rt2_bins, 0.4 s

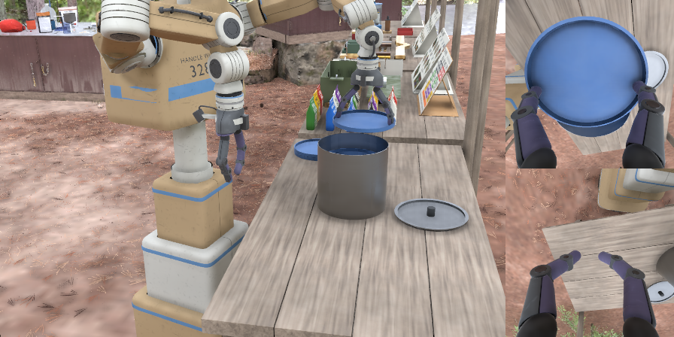R 345 -316 250, 0 0 -100, -8 100 0, 27, tips 0 -22 146, 0 21 146. L 460 240 236, -1 0 -100, 100 0 -1, 126, tips 0 75 144, 0 -83 141. Base. Camera 979 -1339 722, -46 81 -36, 87 48 -3

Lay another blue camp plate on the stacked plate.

0 128 128 128 128 128 128 201 128 128 128 128 128 128 129 129 128 128 128 128 0 128 129 126 128 127 127 128 128 128
